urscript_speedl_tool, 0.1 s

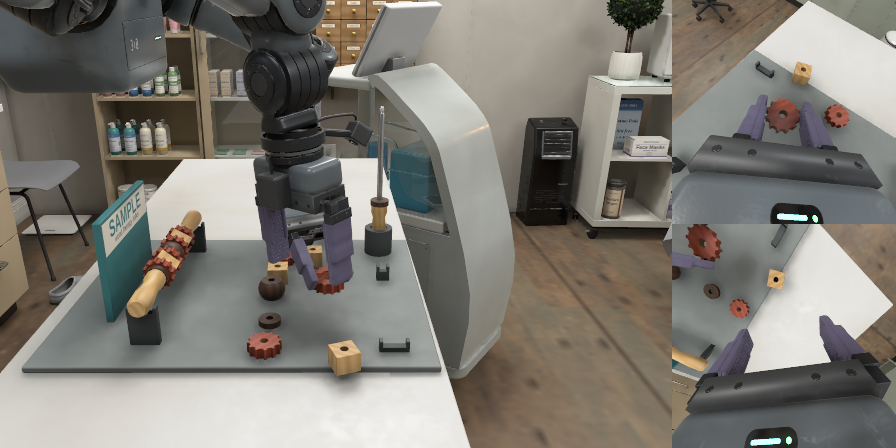R -33 291 635, 9 100 0, 72 -7 -69, 94. L -11 391 800, 36 60 -72, -89 0 -45, 46. Camera 476, 0 36 93, 100 0 0

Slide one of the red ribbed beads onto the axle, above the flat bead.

speedl(in_tool([0.000, 0.000, 0.000, 0.00, 0.00, 0.00]), a=5) # right
rq_move(0) # right
speedl(in_tool([0.068, -0.105, -0.209, 0.14, 0.08, -0.10]), a=5) # left
rq_move(157) # left
